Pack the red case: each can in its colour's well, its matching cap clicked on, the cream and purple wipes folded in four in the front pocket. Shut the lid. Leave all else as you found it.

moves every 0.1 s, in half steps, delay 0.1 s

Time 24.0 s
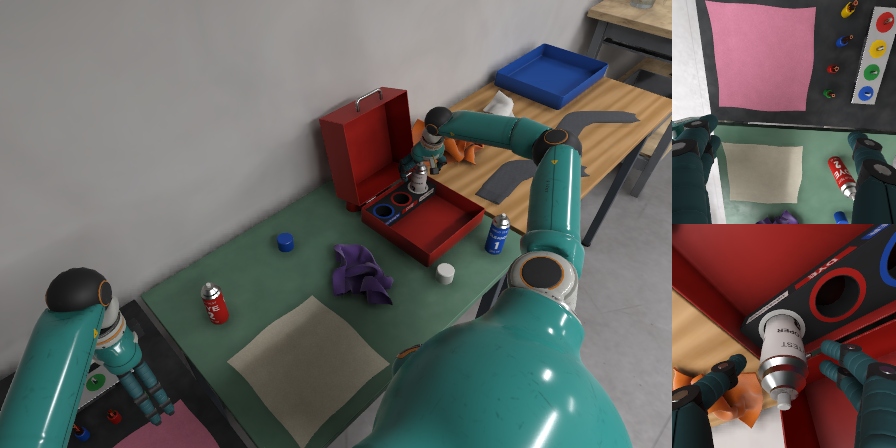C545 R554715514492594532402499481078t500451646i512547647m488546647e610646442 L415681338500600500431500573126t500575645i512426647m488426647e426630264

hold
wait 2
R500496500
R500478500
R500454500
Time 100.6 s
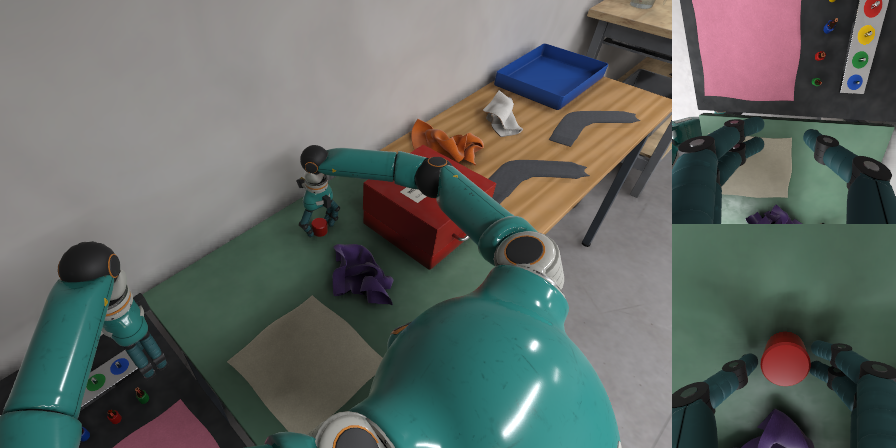C545 R481733478500600500572500569053t500464645i512535647m488534646e553672455 L413681350500600500431500572039t500529646i512472647m488472647e425631276

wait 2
R500490500
R500472500
R505450496500502500500
R512432488500504500500
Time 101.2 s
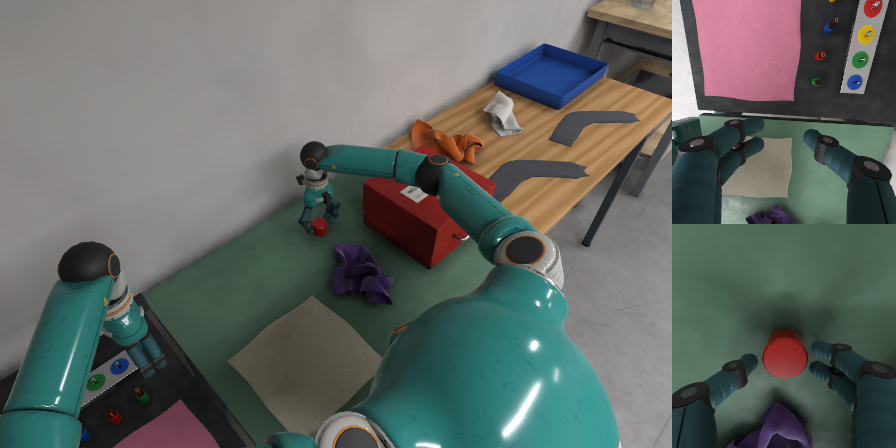C545 R482727477500600500573500569053t500464645i512535647m488534646e554669455 L413681350500600500431500572039t500529646i512472647m488472647e425631276

R528428477500508500500
R549436462498512499500
R562442453498514499500
R563446452498516499500
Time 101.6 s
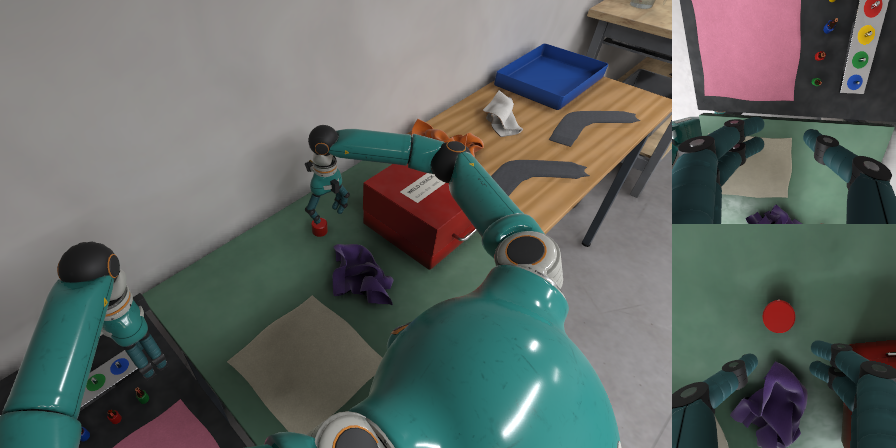C545 R489714472500600501577500564053t500464645i512535647m488534646e562664458 L413681350500600500431500572039t500529646i512472647m488472647e425631276

R562448449497516501500
R564448450498516499500
R564446450498516499500
R564446450498516499500
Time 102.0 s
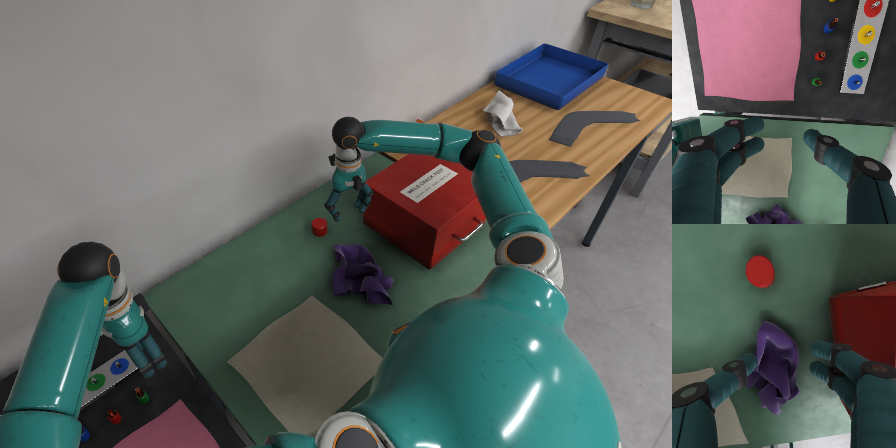C545 R504702461500600501584500554053t500464645i512535647m488534646e577658460 L413681350500600500431500572039t500529646i512472647m488472647e425631276

R563448452498514499500
R560448452498514499500
R552454457498514499500
R543464465497512498500
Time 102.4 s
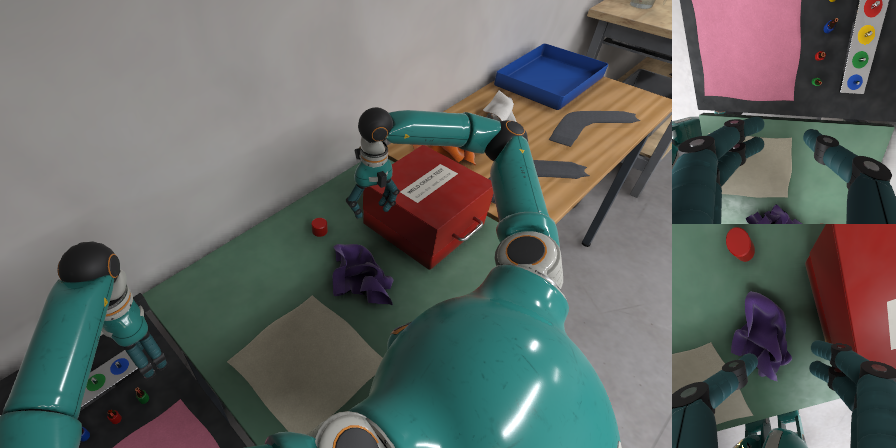C545 R518691450499600501590500544053t500464645i512535647m488534646e589652459 L413681350500600500431500572039t500529646i512472647m488472647e425631276

R528476477
R512490491498502499500
hold
hold
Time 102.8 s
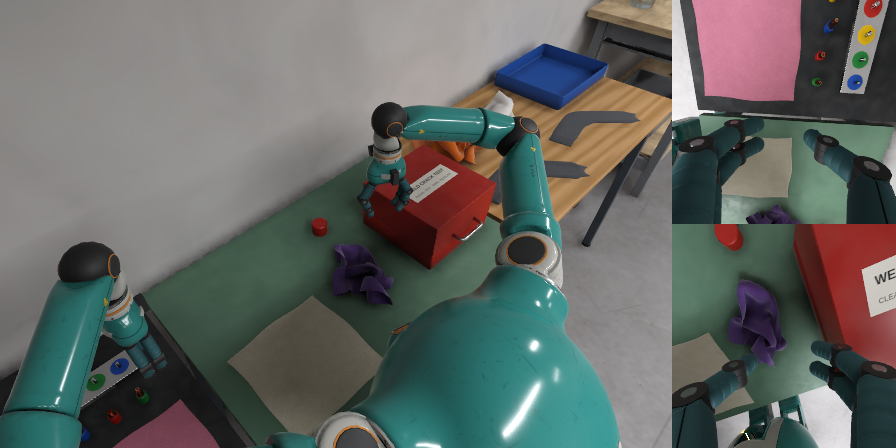C545 R523687447500600500592500540053t500464645i512535647m488534646e595649458 L413681350500600500431500572039t500529646i512472647m488472647e425631276

hold
B495505499
B488514499
B482521498
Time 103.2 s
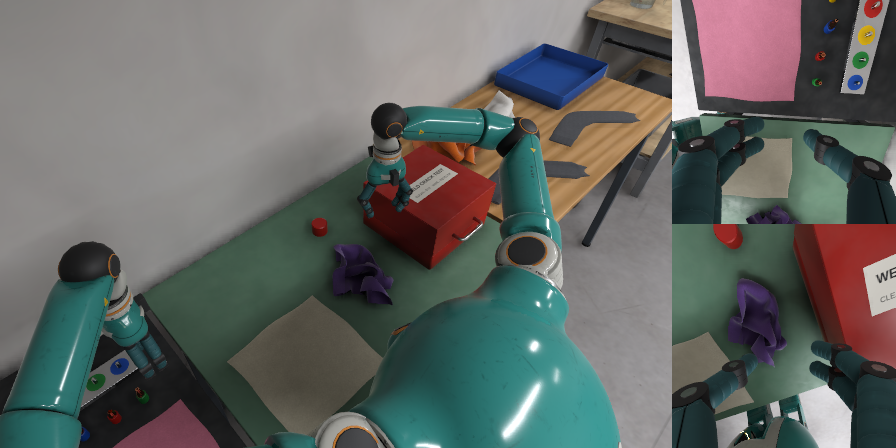C545 R523687446500600500592500540053t500464645i512535647m488534646e595649457 L413681349500600499431500572039t500529646i512472647m488472647e425631275

B480523498
B482521498
R500502504 B488514498
hold
